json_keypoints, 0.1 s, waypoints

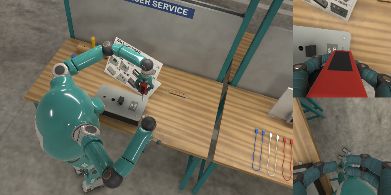R 291 -396 321, 1 0 -100, -83 -56 -1, 15, tips 0 -17 129, 12 15 130, -12 15 130. L 473 -15 273, -1 2 -100, 75 -66 -2, 35, tips 0 25 144, 12 -27 146, -12 -27 146. Base. Camera -112 -962 1737, 32 49 -81, 89 -45 8
{"right": {"points": [290.2, -396.4, 441.3, 305.5, -386.4, 321.4, 276.6, -405.8, 321.2], "thumb": [0.0, -16.7, 129.1], "index": [11.5, 15.4, 130.3], "middle": [-11.5, 14.9, 130.0]}, "left": {"points": [473.9, -17.4, 392.8, 493.2, -32.7, 272.2, 452.1, 3.5, 273.5], "thumb": [0.0, 24.9, 144.3], "index": [11.5, -27.1, 146.3], "middle": [-11.5, -27.0, 146.1]}, "base": [0.0, 0.0, 0.000]}

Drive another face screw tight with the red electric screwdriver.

{"right": {"points": [291.1, -396.3, 440.4, 306.1, -386.4, 320.5, 277.4, -405.7, 320.3], "thumb": [0.0, -16.2, 129.2], "index": [11.5, 15.2, 130.1], "middle": [-11.5, 14.4, 130.0]}, "left": {"points": [440.6, -51.4, 391.5, 451.9, -63.6, 271.0, 425.0, -33.2, 272.2], "thumb": [0.0, -17.8, 119.4], "index": [11.5, 10.4, 130.1], "middle": [-11.5, 9.0, 131.1]}, "base": [0.0, -0.1, 0.000]}
